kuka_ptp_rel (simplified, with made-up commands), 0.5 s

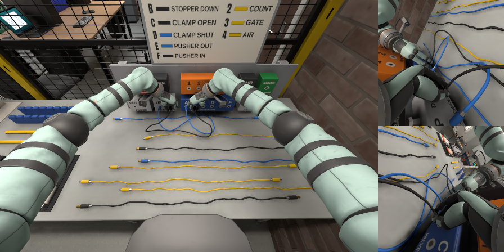R joints 73 24 -53 48 115 -72 -56, 621 -31 68, 25 3 -97, -12 99 0, 5, tips 15 30 104, 21 48 105, 4 48 106. L joints 71 32 -53 57 110 -76 -44, 619 94 67, 21 11 -97, -1 99 11, 6, tips 14 -31 104, 20 -48 106, 5 -50 105. Torso joints 252. Base. Head 0 45. Camera 129 0 552, 62 0 -78, 0 -100 0

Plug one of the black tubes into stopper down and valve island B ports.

R: PTP_REL {A1 -1.39, A2 6.10, A3 -1.11, A4 13.57, A5 -2.00, A6 1.25, A7 9.30}
R: GRIP(24.6)
R: SET_thumb({thumb_x -2.6, thumb_y -24.3, thumb_z 6.2})
R: SET_index({index_x 1.1, index_y 19.0, index_z 3.1})
R: SET_middle({middle_x 1.7, middle_y 19.2, middle_z 4.7})
L: PTP_REL {A1 -0.55, A2 5.20, A3 -0.70, A4 11.19, A5 -0.71, A6 -0.57, A7 8.63}
L: GRIP(24.6)
L: SET_thumb({thumb_x -2.1, thumb_y 26.4, thumb_z 7.4})
L: SET_index({index_x 2.3, index_y -20.9, index_z 3.4})
L: SET_middle({middle_x 0.6, middle_y -16.5, middle_z 4.1})
SET_base({forward 0.6, left 0.0, turn_left -0.01})
